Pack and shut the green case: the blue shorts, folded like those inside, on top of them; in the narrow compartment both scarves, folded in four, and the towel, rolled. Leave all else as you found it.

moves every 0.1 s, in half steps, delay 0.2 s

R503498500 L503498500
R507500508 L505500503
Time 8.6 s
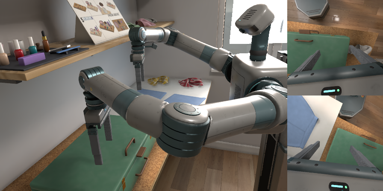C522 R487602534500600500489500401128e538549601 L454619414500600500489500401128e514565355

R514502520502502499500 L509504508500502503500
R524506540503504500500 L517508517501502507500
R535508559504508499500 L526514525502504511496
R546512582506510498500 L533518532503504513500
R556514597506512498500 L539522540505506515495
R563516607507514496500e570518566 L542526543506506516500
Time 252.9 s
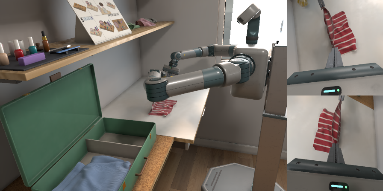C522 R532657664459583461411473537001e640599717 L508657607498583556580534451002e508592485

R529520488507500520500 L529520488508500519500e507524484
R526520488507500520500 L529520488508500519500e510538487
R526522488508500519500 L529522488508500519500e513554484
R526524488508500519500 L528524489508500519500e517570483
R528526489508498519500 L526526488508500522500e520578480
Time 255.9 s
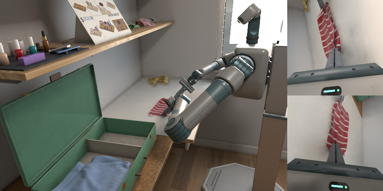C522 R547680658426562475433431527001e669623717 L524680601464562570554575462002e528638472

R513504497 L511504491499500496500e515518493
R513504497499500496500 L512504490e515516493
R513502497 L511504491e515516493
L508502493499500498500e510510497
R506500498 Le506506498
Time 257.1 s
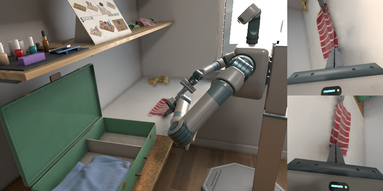C522 R550682657427563474432433528001e671623717 L526682599466564569557572461002e532641469

hold
hold
hold
hold
L502498499500500500497
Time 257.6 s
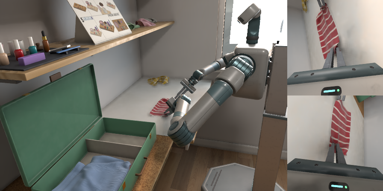C522 R550682657427563474431433528007e671622717 L526682599466564569557572461007e532641469

hold
L502498499500500500507
hold
hold
hold
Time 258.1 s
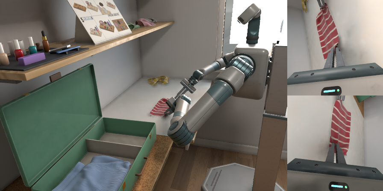C522 R550682657427563474431433528007e671622717 L526681599466564569557572461008e532641469

R502498499500500500507 L502498499500500500506
hold
R502500499
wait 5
L500500500
hold
hold
R512490505500502497504 L504492486499500498504e505502493
R526480512501504492511 L508482472495498494511e510502484
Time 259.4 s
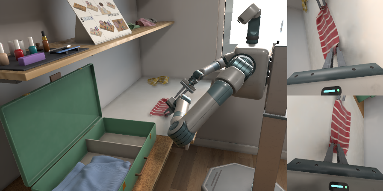C522 R550681657427563474432433528014e671622717 L526681599466564569557572461014e532641469

R542468522500506484500 L513468454489496491500e512500477
R549456526500506479504 L517458443485496486504e503486479
R539450530502506475500 L514450451479504491500e482466494
R523450530502506472500 L507450465475512495500e461452513
R503454531502506472500 L497452479472520501500
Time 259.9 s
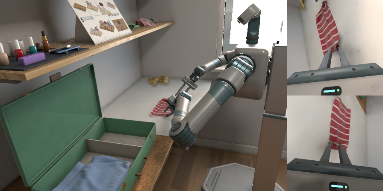C522 R556677661432569476427438530029e674617719 L528677592469569565561567458028e533641466

R489458530504506470505 L491458487469526500505
R479460528504506470500 L487460490467528502500
R471460525504506470500 L482462492469528503500
R467464523504506470500 L482464492469528503500
R464466520504506470505 L479466491469528503506
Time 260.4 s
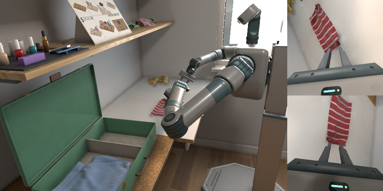C522 R555668667446582480418453532034e667606721 L527668589478581554554556437033e525631470

R463470518504506470500 L481470493469530503500
R463472516503508473500 L484472493469530503500
R465474511502512475500 L489474493471532503500
R467474507500516476505 L492476497476532502504
R470476505497520479500 L496476501480536501500
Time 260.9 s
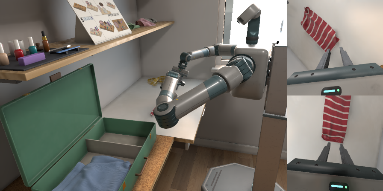C522 R548663671462591484412469535039e651599720 L523663587485591539538542418039e516622479

R470478502496524480500e433474481 L498478507484538500503
R470478502494526481500 L500480513486540499500
R469478500494528481505 L502480517487540500500
R467480499494528481500 L503480521487540500500
R468482496494528481500 L504480526487540500505
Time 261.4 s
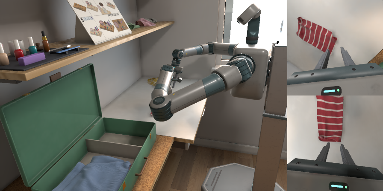C522 R541658672474596487414483549049e637594717 L522658588493595530516531406046e512616487

R469484495494528481500 L503482531487540500500
R469484492493528482504 L506484534487540500500
R470484489493530482500 L506486537487540500500
R470486486494528481500 L508486540487540500504
R471488485496526483500 L507488539490538501500
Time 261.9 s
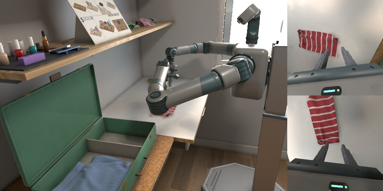C522 R534655671484598486424497565053e626590712 L522655594501597522489522403051e509613497

R474492485495524485503 L507492536490534501500
R478494487495520488500 L506494529493528501500e494484555
R485494489498514491500 L507496523494520500500
R491496492498508494500 L505496515496512501500
hold
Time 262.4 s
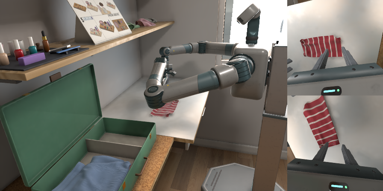C522 R529654669493599484436507577056e616589706 L523654601505599514466515407055e506610510

R500498497500502500500
R502498499
hold
hold
hold
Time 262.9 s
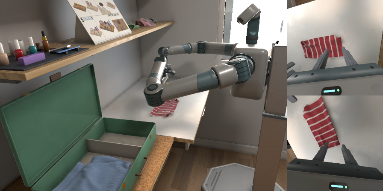C522 R528654668494599484438509578056e613588704 L523654603505599513463514408055e506609513

R502498499500496500500 L503498500
R500498500501490502500 L505498503501500502500
R497498500501480502500 L508498503501500504500
R494498500503472503500 L511498507500500506500
R492500497503466503500 L512500508499500508500
R492502497504460505500 L512500511499500508500
R490502495504458505500 L515502511499500508500
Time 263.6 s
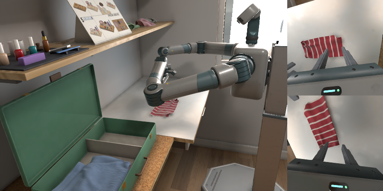C522 R527654668495599484432508573056e613588704 L524654603504599513463514408055e506609514

R492502494505456503500 L516502513499500508500
R491502489505456503500 L516504513498500510500
R491504489505456503500 L517504514499500511500
R491506489504456505500 L515504514499500511500
R491506487504454505500 L517504514501500510500
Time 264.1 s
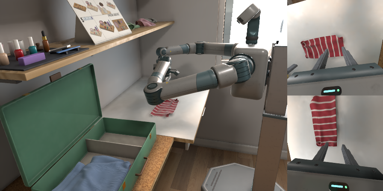C522 R525654667496599486414504551056e609589701 L526654606498599512462511408055e506609518

R491506484504454505500 L516506515499498508500e501496526
R491506484505454506500 L517506514499498508500e499488527
R491508484505456506500 L516508515499498508500e498482525
R491508484505456506497 L516508515501500510497e499480527
R492508481504456505500 L517508517501500510500e501486528
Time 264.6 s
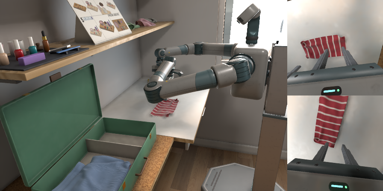C522 R523656665498599488402500522056e606589699 L529656609491599512462507408055e506608524

R493508480505456503500 L516508515499500511500
R493508480505456503500 L516510515498500510500
R493508480505456503500 L517508517499500508500
R493510477504454505500 L517508517499500508500e506498534
R493510477504454505500 L517508517499500508500e503490531
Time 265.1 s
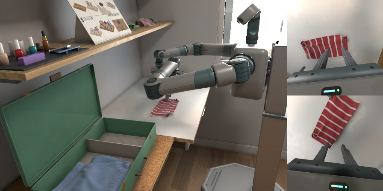C522 R521658661498600490400497492053e603590696 L532658612484598511462504408052e506606529

R493510477504456505500 L517510517501500510500e504480536
R496510477504456505500 L517510517501500510500e504480536
R496510474505456503500 L518510518501500510500e505488533
R495510470504454502500 L520510520502500509500
R494510463506454500500 L521510524501500507500
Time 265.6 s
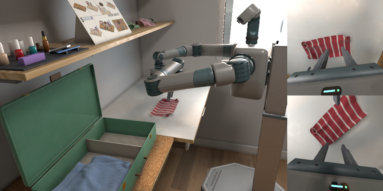C522 R519660657498600492408495462053e600591693 L534660616478597511462501408052e507603536

R495510457506456500500 L524510525502500506500
R494510450506456500500 L525510529504500507500
R493512448504456499500 L525512529504500507500
R494514447504454499500 L525514529504500507500
R494516450504454499500 L521516527504500507500
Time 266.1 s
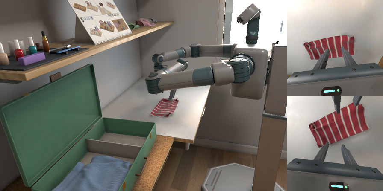C522 R518662650499600495424496435053e596591689 L538662620473596512462500408052e509604543

R495518454504454502500 L520520523504500507500
R495522460504456502500 L517522520504500507500
R498528470503460500500 L513528515504500507500
R499538480503464500500 L509538511502500506500
R501558489503476500500 L505554506501500504500
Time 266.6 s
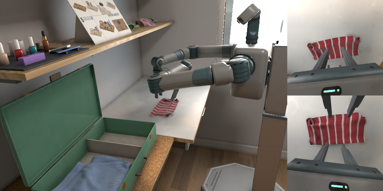C522 R516666641500600498448498415053e591593683 L542666626468594514462501408052e512607550

R500576494 L504568502e509538498
R502578496 L503570500e509538495
R502566499500498500500 L502560499e508532493
R503544500 L502538499
hold
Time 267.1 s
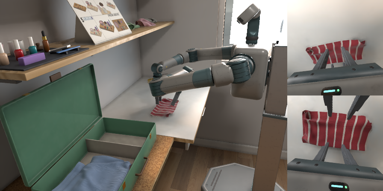C522 R516678638500600500462500408053e589599680 L543677627466593514462500408052e514613551

L502506499
R502500499500500500497
hold
R502498499
hold
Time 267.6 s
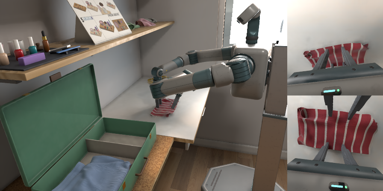C522 R516684638500600500463500407049e589602679 L543682627466593514462500408052e514616551

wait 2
R503502500501500502503 L500502500
R502504499 L500504500
R502506499 L498506501
R502506499500500500497 L498506501
L498506501
